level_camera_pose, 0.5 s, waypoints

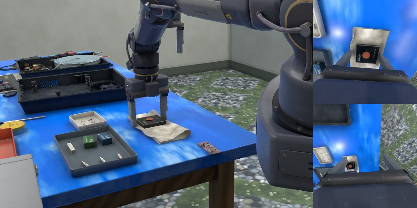R 10 212 1210, 0 100 0, 91 0 42, 110. L -39 372 1037, 0 100 0, 90 0 43, 82. Camera 389, -1 30 95, 100 5 0
R502553552500600500591500542110 L490593509500600500590500543082

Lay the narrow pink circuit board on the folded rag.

L496581502500600500590500543073
